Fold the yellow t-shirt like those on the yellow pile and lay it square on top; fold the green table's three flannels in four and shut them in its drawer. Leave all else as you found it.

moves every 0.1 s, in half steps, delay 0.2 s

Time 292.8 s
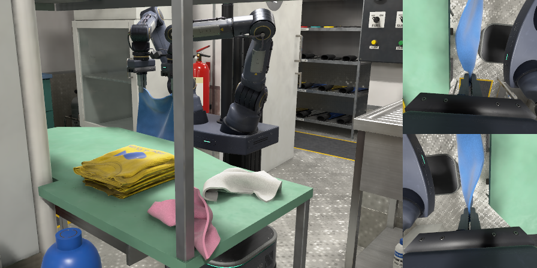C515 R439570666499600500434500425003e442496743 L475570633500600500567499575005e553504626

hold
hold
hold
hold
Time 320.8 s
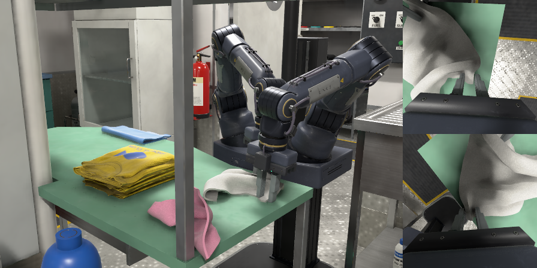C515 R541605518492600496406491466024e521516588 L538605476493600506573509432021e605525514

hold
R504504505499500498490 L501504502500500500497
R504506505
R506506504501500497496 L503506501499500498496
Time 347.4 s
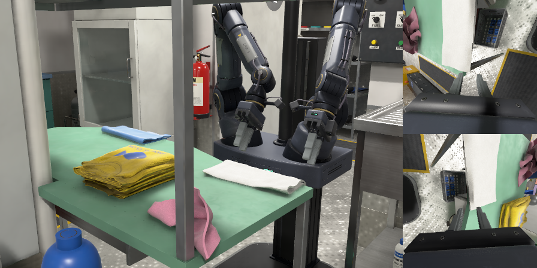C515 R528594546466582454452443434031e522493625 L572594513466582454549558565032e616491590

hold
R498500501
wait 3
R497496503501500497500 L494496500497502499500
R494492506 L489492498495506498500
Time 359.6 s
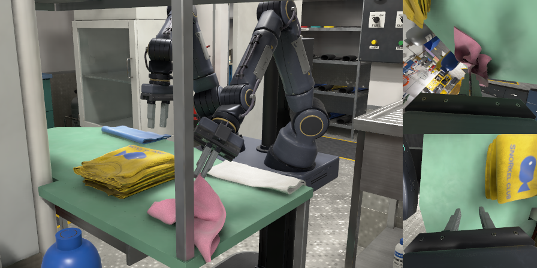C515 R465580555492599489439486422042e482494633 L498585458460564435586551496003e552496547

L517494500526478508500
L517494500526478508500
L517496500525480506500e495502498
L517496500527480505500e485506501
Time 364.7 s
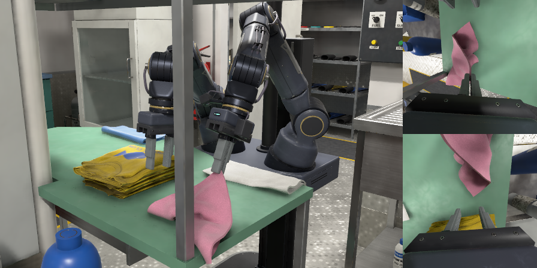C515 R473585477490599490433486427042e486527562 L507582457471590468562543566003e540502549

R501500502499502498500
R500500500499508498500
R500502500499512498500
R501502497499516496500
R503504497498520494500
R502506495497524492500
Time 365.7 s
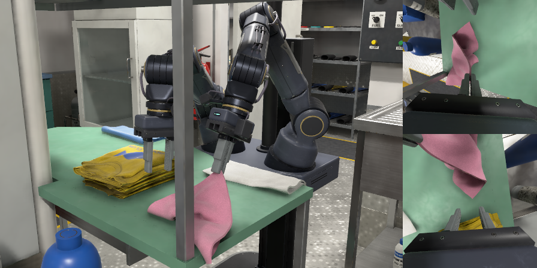C515 R473587475494599490417489445042e486531559 L507582457471590468562543566003e540502549

R502506493495530491500
R502506493497530491500
R502506493497530492500
R502506493497528492500
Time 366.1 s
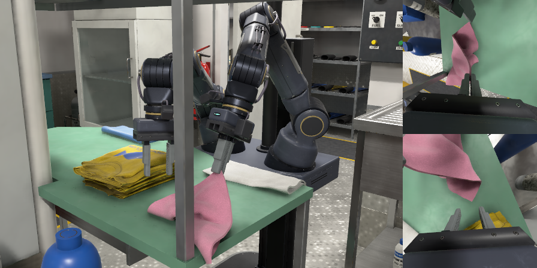C515 R474589473498599488405494469042e486534558 L508582457471590468562543566003e540502549

R500504494497530492500
R500506494497530492500
R501512491497528492500
R503520490497526492500
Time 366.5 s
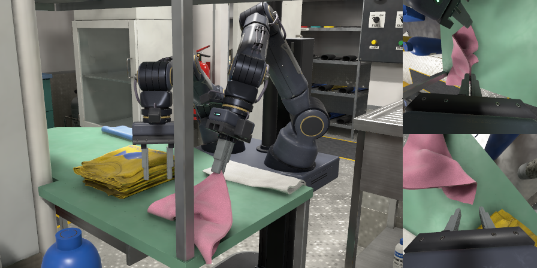C515 R474590471501599486400500491042e486536556 L507582457471590468562543566003e540502549

R503528490497526492500
R503536490500522494500
R503536490502518495500
R502526493501512496500
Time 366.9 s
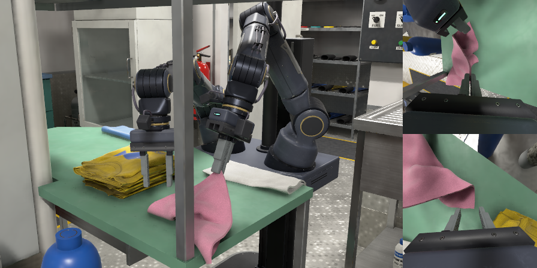C515 R474595468503599484401505509042e486539555 L508582457471590468562543566003e540502549

R501516496499508498500
hold
hold
hold
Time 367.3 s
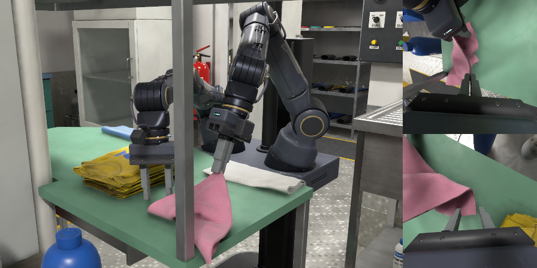C515 R474601466505599485402508520042e486545552 L507582457471590468562543566003e540502549

R501502504
R501506504
R503506503
R503504503
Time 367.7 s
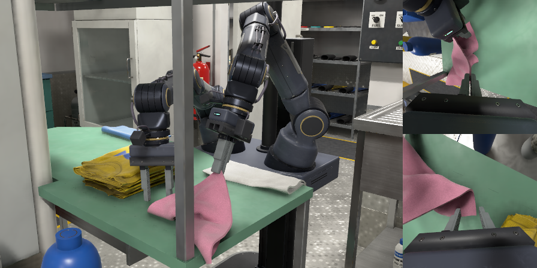C515 R474602466504599485402508520042e486545552 L508582457471590468562543566003e540502549

R501502504
hold
hold
hold
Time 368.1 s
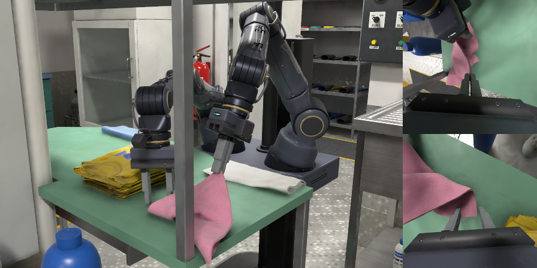C515 R475603466504599485402507520042e486545552 L508582457471590468562543566003e540502549

R501500504
R501502502
R501504502
R501506502
R501504502
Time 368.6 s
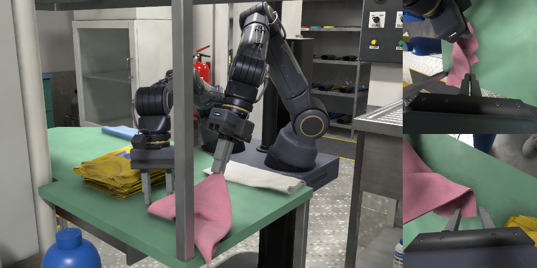C515 R475604466504599485402508520042e486545552 L508582457471590468562543566003e540502549

R501506502
R501506502499500498496
R503508501
R503508501500500500493
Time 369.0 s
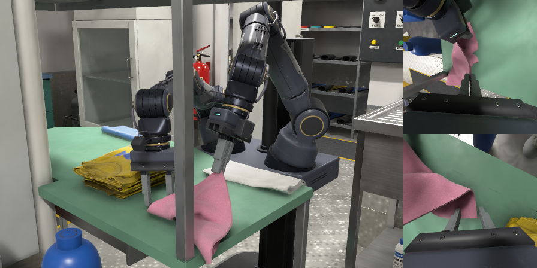C515 R475604466505599484402508520042e486545552 L508582457471590468562543566003e540502549

R505506502
R505506502499498498494
hold
hold
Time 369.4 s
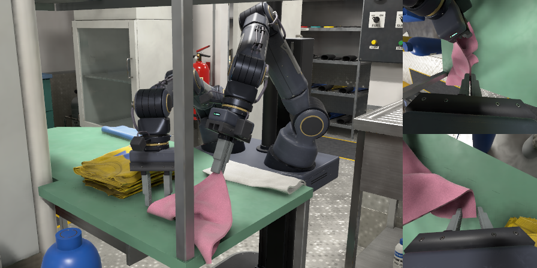C515 R474604466504599484402508520031e486545552 L507582457471590468562543566003e540502548

hold
R505506502500500500496
hold
hold
hold
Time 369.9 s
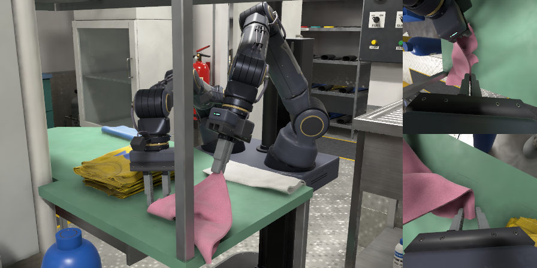C515 R474605466504599484402507520027e486545553 L507582457471590468562543566003e540502548

R505506502502500499496
hold
R501506504500500500500
hold
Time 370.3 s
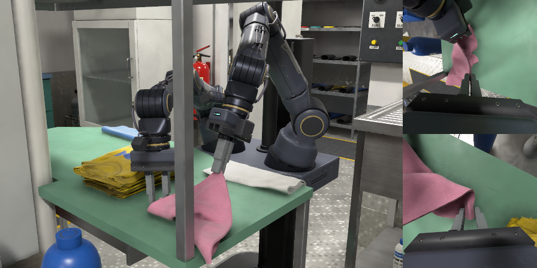C515 R475605466505599485402508520023e486545552 L508582457471590468562543566003e540502549

R501506504500500500497
hold
hold
hold
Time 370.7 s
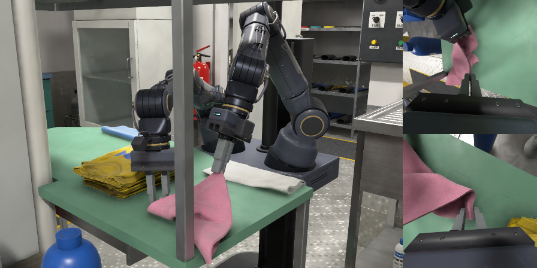C515 R475605466505599484402508520020e486545552 L508582457471590468562543566003e540502548

R501508502500500500496
hold
R499506504
hold
R499506503501500502496
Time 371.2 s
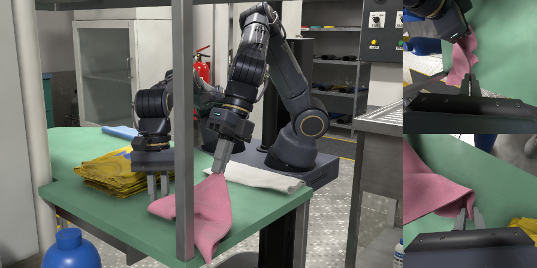C515 R475604466505599484402509520017e485545553 L508582457471590468562543566003e540502548

hold
hold
hold
R499506504503500501496
hold
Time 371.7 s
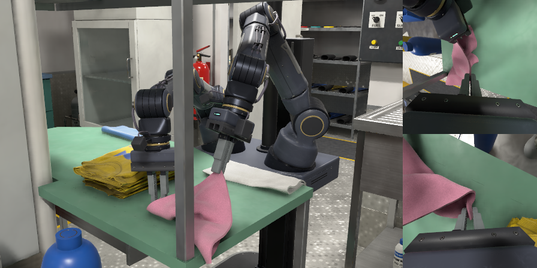C515 R475604466505599484402508520013e486545552 L508582457471590468562543566003e540502548

hold
R499508504
R499508504500500500495
R499506504500500500495
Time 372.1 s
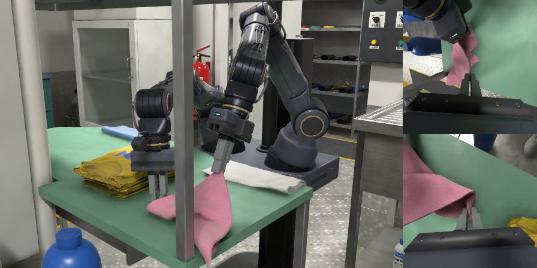C515 R475604466505599485402508520009e486546552 L508582457471590468562543566003e540502548

hold
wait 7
R500500506501496504500 L501496502
R501494508500494506500 L503494501499500503500
R502484512498492507500 L505492502497500503500
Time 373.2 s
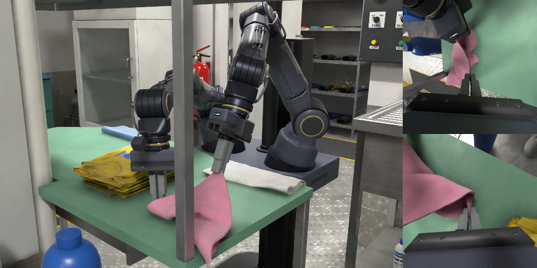C515 R475604466505599484402508520005e486545552 L508582457471590468562543566003e540502549

R503476514498490507500 L505490502496500506500
R501472515499488509500 L505490502494500506500
R502472512498486511490 L504490501493500505500
R502472512498484513500 L505488502491500505500
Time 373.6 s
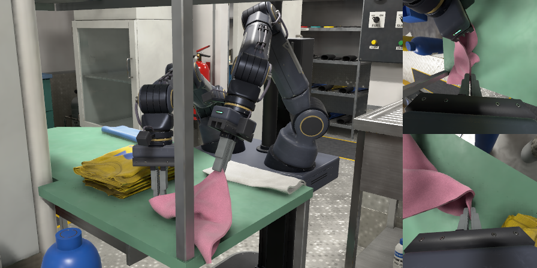C515 R475601468501599484401503513005e486538555 L508580457468589466560546565003e543500549

R503476514499484515500 L507488502492500507500
R503480514500482517500 L507486502491500510500
R505480513500480519500 L507484502491500510500
R505478513501478521500 L508482504489500510500
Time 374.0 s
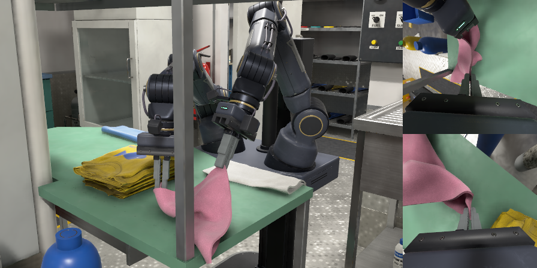C515 R476596470492598483400493501004e489531559 L510578457464585461558553562003e548497551

R505478513501478521500 L508482504489500510500
R505476513501478521500 L510482503489500510500
R504478511501478521500 L508480504489500510500
R504478511501478521500 L508476504489500510500e533490509
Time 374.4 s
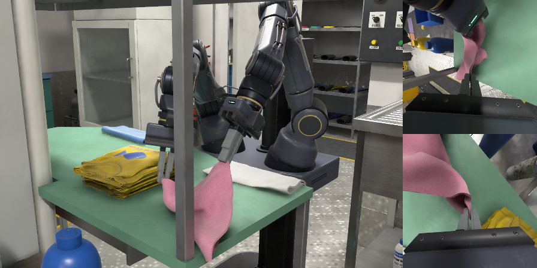C515 R477591472481596481404478485004e493525562 L511574457457578455553562557003e557494552

R505478513499478522500 L508474504488500508500e535490509
R505476513499478522500 L508472504488500508500e543488506
R505476513501478521500 L508472506489500510500
R504478511501478521500 L508472506489500510500
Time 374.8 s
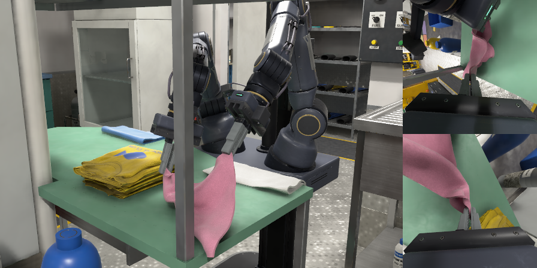C515 R478587474469592477412463469004e497518566 L513570457452571449549570552003e565491554

R504476511499478522500 L508472504489500510500
R507474513499480520500 L508472506489498510500
R507470514497482520500 L508472506489500510500
R509464518490484520500 L508470506489500510500
